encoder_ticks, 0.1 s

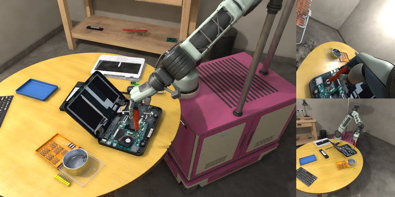R joints 66 -31 97 108 -6 41 56, 694 308 943, 10 -6 -99, 97 -23 11, 4, tips 14 33 104, 16 62 108, 5 37 55, -8 32 49, -18 32 45. Camera 917 862 1523, -32 -68 -66, -91 42 0
2801,1697,3151,3273,1981,2511,2688,4,14,33,104,16,62,108,5,37,55,-8,32,49,-18,32,45

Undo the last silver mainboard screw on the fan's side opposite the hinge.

2778,1779,3164,3320,1940,2404,2592,0,15,45,99,16,50,106,5,38,55,-8,32,50,-17,32,45
